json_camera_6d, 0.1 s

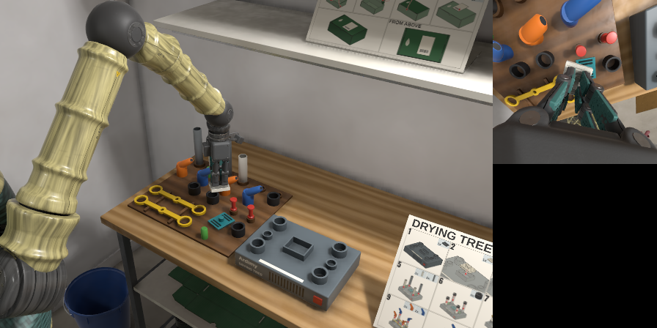R -87 47 1476, -2 87 50, 26 49 -83, 12. Camera 988, 0 -84 -54
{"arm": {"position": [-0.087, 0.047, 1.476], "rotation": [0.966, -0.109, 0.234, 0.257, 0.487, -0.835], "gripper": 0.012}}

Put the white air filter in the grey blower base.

{"arm": {"position": [-0.038, 0.067, 1.434], "rotation": [0.995, -0.008, 0.095, 0.086, 0.490, -0.867], "gripper": 0.008}}
